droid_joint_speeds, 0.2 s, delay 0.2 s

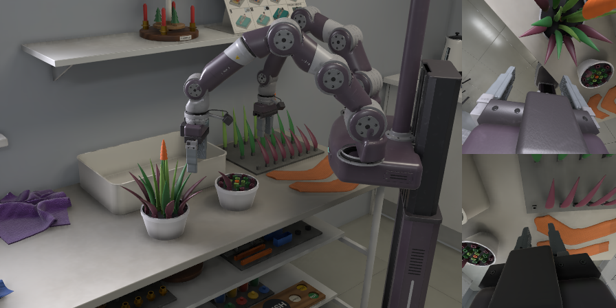R joints 26 31 30 93 1 26 4, 409 -358 170, 0 1 -100, -53 -85 -1, 37. L joints 6 39 3 87 0 50 -6, 523 237 284, 0 0 -100, 0 -100 0, 94. Torso joints 794. Base. Camera 143 1649 922, 18 -90 -39, -98 -20 2

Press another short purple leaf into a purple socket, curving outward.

[0.03, 0.21, 0.03, -0.14, -0.01, -0.07, 0.04, 0.60, 0.00, 0.00, 0.00, 0.01, 0.00, 0.00, 0.00, 0.00, 0.000, 0.000, 0.000, 0.00]
